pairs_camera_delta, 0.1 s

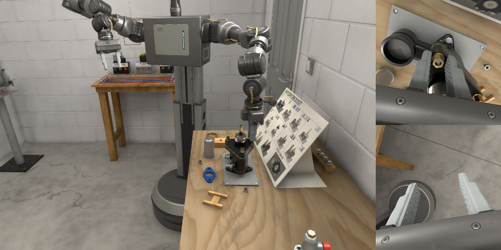R -359 -280 1258, 23 97 2, -88 22 -42, 56. L 255 46 1054, 4 91 41, 9 40 -91, 21. Base. Camera 630, -3 -91 -41

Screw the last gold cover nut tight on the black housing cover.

R: position x=+0 y=+0 z=+0 | L: position x=+0 y=+0 z=+1 rotation rx=-1.0 ry=-26.0 rz=-11.6 | base forward=+0 left=+0 turn_left=+0.0
